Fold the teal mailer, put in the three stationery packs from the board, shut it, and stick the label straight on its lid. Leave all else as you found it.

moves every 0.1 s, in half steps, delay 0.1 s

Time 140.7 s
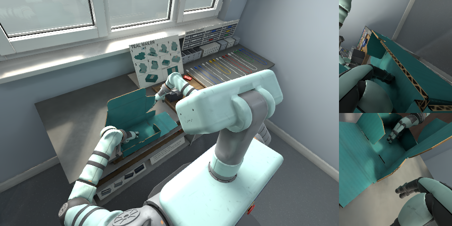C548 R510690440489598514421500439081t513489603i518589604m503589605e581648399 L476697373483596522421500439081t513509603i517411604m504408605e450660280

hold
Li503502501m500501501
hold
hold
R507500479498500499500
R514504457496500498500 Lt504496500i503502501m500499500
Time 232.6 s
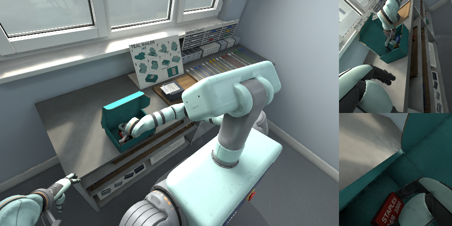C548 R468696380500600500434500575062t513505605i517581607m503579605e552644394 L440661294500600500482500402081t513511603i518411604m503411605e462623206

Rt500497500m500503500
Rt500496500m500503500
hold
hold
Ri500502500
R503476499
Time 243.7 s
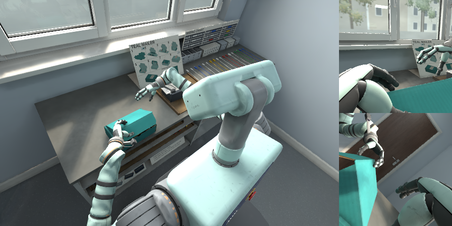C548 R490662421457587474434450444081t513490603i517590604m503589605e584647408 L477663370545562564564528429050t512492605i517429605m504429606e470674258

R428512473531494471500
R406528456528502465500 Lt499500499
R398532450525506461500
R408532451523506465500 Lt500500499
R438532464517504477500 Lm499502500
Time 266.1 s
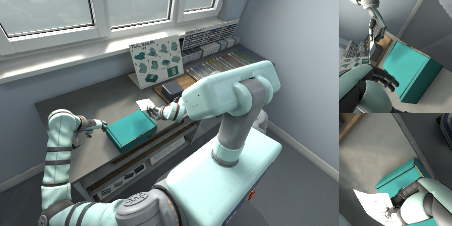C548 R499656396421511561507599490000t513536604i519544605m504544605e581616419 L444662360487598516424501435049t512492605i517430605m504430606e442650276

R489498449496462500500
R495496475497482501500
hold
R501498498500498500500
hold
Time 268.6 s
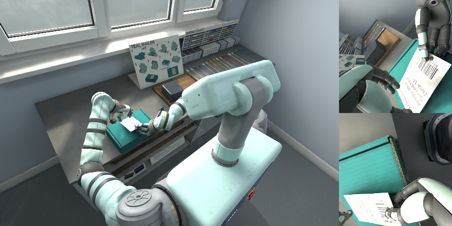C548 R486674380410527535520596479000t514536604i519544605m504544605e571624415 L470674394495600505427500432039t513487604i517434605m503435605e457651308

L502516496
L500516496
R500498500 L501516498
L501516498
L501510498
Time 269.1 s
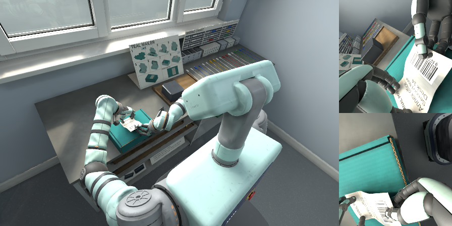C548 R486674380410527535520596479000t514536604i519544605m504544605e571624415 L471679395495600505427500432039t513487604i517434605m503435605e459653309

hold
Li501499500
hold
hold
hold
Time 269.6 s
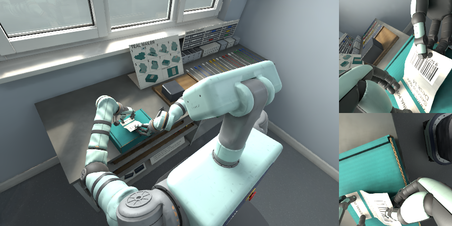C548 R486674380410527535520596479000t514536604i519544605m504544605e571624415 L472679395495600505427500432040t513487604i517435605m503435605e459653309

Li501499501
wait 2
R500496500t501510496i499494497m500496498 Lt499499501
R500494500t501500500i500499500m500499500 Li501498501
R502494501t500499500i500501500m500501500
Rt500498500i500502500m500502500
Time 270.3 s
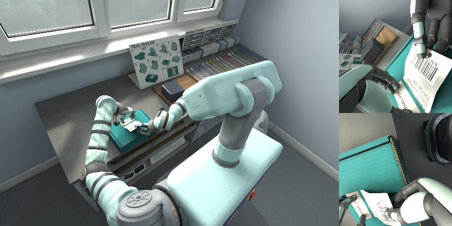C548 R486673380410527535520596479000t514535605i519545605m504545605e571624415 L472679395495600506427500432040t513487605i518435606m503435605e459653309

Rt500498500i500503500m500503500
Rt500498500i500503500m500503500
Rt499492500i500509500m500508500
Rt499492500i500510500 Lt499500499
Ri499510500
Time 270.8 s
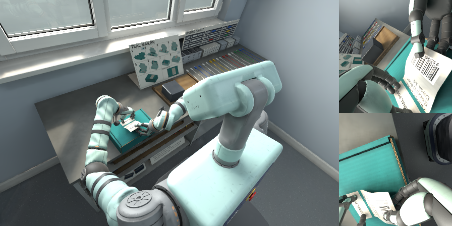C548 R486673380410527535520596479008t513530605i519550605m504551605e571624415 L472679395495600506427500432040t513487605i518434606m503435605e459653309

Ri499507500m499502500 Li500499499
Ri499501500m499501500
Ri500497500
Ri500496500
R506496492i500497500 Lt500499500
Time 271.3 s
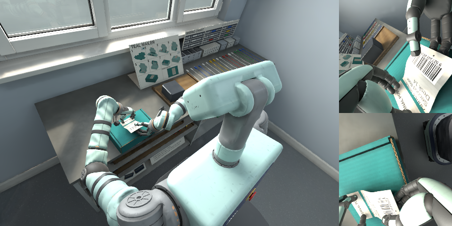C548 R486673380410527535520596479018t513525605i518556605m503555605e571624415 L472679395495600505427500432040t512487604i518434605m503435605e459653309

R515494481
R520492475 Li500500501
R522492476m500499500 Lt500499501m501500501
R521492477
R522492480498500499500 Lt501499501
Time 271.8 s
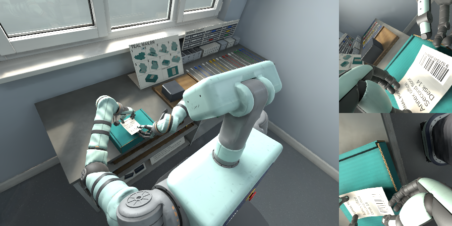C548 R491672375410526535520596479016t513525605i518554605m503555605e571625415 L472679395496600506427501432040t512487604i518434605m503434605e459653309

R538486509493500492500m500499500
R558480545485500485500 L499508497m500500499
R570478565480500482500 L499500497
R572478568480500482500 L499488497
R572476568481500481500 L507478490t501500500
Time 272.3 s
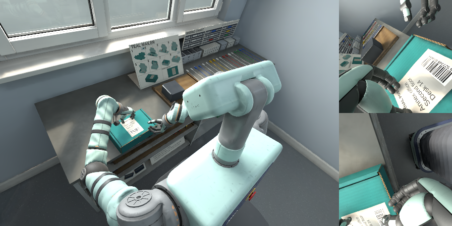C548 R505669384414540531530590468016t513525605i518554605m503554605e585616420 L471679395495600505427500432039t513486605i518434606m504435605e459653309

R570474565481500481500 L518476480
R546480541486500488500 L521488473t500501500e503512486
R517490514 L521500473
L514512483
L504520493
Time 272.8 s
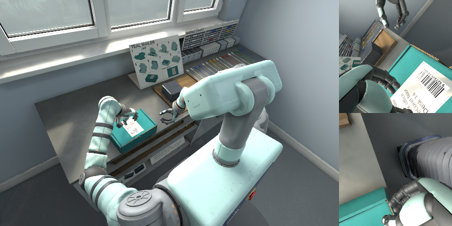C548 R517665395419552526539582458016t513525605i518554605m503553605e605603420 L476677390495600505427500432040t513487605i518434606m504435605e458655305

L501520498
L501516498
L499502497
L499488497
L506478489t500499500
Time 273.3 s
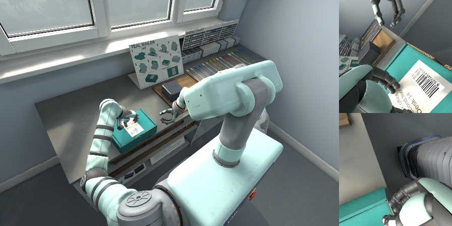C548 R517665395419552526540582458016t513525605i518554605m503553605e605603420 L476679390495600505427500432040t513487605i518434606m504435605e459656304

L516476479
L521488473
L523500474
L514510483
L504520493
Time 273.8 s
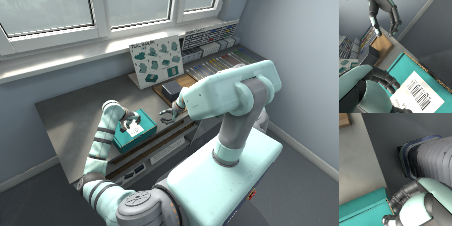C548 R517665395419552526540582459016t513525605i518554605m503553605e605603420 L481677385495600505427500432040t513487605i518434606m504435605e458657301

L501522498
R501498498 L500516500
L501502498e507506504
L499488497e502500505
L506478492
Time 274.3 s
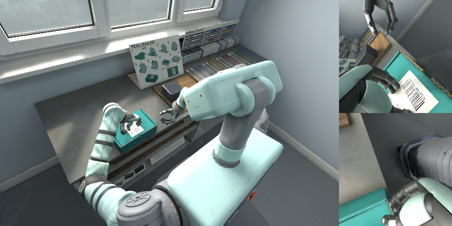C548 R517665395419552526540582458016t513525605i518554605m503553605e605603420 L481679385495600505427500432040t512487605i518434605m504435605e459659300

L517476482
L521488473
L521500473
L514510483
L506518494
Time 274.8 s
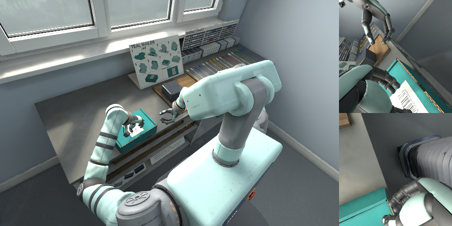C548 R517665395419552526540582459016t513525605i518554605m503553605e605603420 L485677380495600505427500432040t512487605i518434606m504435605e458660297

L501520498
L501516498
L499512497
L499510497
L498500499
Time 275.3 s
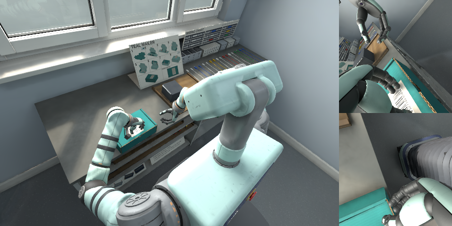C548 R517665395419552526540582459016t513525605i518554605m503553605e605603420 L486680380495600506427500432040t512487605i517434605m504435605e460661296

L498486499t502500500i501500500
L499466497e493490510
L502452496t501500500
L502464496
Lt499500500
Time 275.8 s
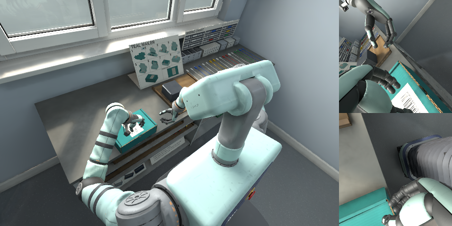C548 R517665395419552526540582458016t513525605i518554605m503553605e605603420 L486673380495600505427500432040t513487605i518434605m504435605e457659298

hold
hold
L501496498
L501496498
R500498496
hold
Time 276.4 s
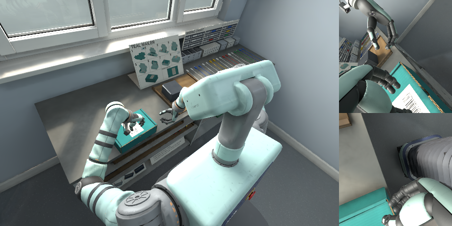C548 R517665395419552526540582458016t513525605i518554605m503553605e605603420 L486673380495600505427500432040t512487605i518434605m504435605e457658298

hold
R513490523493500492500t500498500i500501500m500502500 L478488470502500501500t500502500i500499500m500498501
R524484549483500484500t500493500i500507500m500507500 L455478440504500502500t500507500i500493500m500493501
R527480555480502482500t500487500i500512500m500513500 L449474430504500505500t500513500i500488500m500487500
R527480555482502483500t500483500i500516500m500514500 L447476430504500505500t500517500i500483500m500484500e471492436
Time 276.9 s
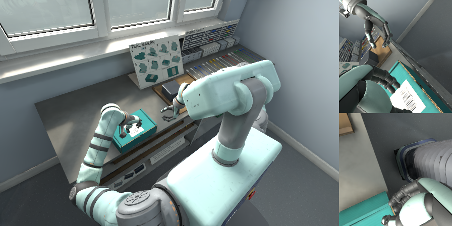C548 R519665399421557524543578455017t513524605i518554605m503554605e608600420 L482671376495600506427500432041t512488605i518434605m504434605e453657292

R529482556482500483500t500482499i500518500m500516500 L446476432503500504500t500518498i500484499m500482499e475492437
R526484553482500483500t500481500i500517501m500519500 L446476432503500504500i500489499m500487500e474486434
R515488531490500490500t500483499i500518499m500520500 L448476431503500504500i500494499e475482432
R505494507t500486499i500513499m500515500 L447476430503500504500e481480431
L447476430503502504500e485480431
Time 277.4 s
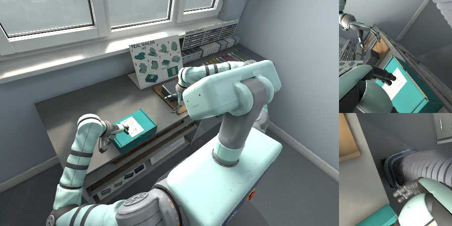C548 R526661414431572512554561442072t513497605i518582606m503581606e612595418 L466664355490599511427500432081t512509603i518412605m504411605e445654273

L451476435503502504500e488480437
L470484459501500503500
L490494485
hold
hold
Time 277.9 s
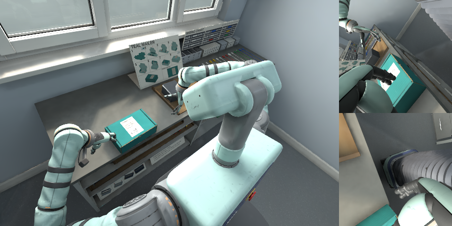C548 R526661413432572513554561442081t513490603i518588605m503589606e612595418 L456660343488598513426500432081t512510603i518411604m504410606e443650259

hold
hold
hold
hold
hold
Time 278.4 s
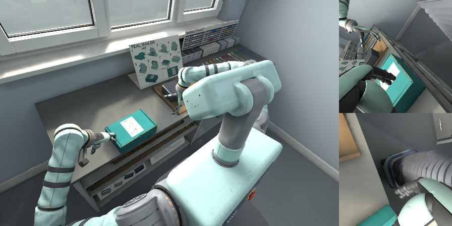C548 R526661413432572513554562443081t513490603i518588605m503589606e612595418 L456660343488598513427500432081t512510603i518411604m504410606e443650259

hold
hold
hold
hold
hold
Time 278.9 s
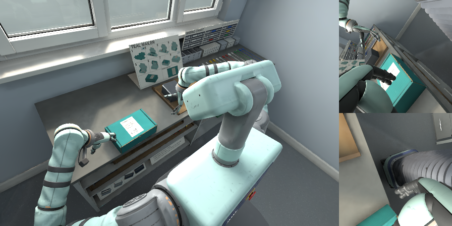C548 R526661414432572513554561442081t513490603i518588605m503589606e612595418 L456660343488598513427500432081t512510603i518411604m504410606e443650259

done
